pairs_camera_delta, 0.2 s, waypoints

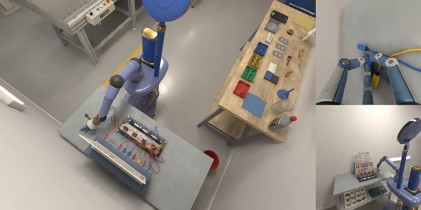R -609 206 1272, -71 44 55, 63 3 78, 6, tips 0 -8 144, 12 4 146, -12 4 146. Base. Camera 1315, 7 -38 -92

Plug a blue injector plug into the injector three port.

position x=+3 y=-7 z=-15 rotation rx=-0.8 ry=+0.5 rz=+0.5 grip=+8 thumb thumb_x=+0 thumb_y=+17 thumb_z=-11 index index_x=-27 index_y=-13 index_z=-20 middle middle_x=+28 middle_y=-13 middle_z=-20 | base forward=+0 left=+0 turn_left=+0.0
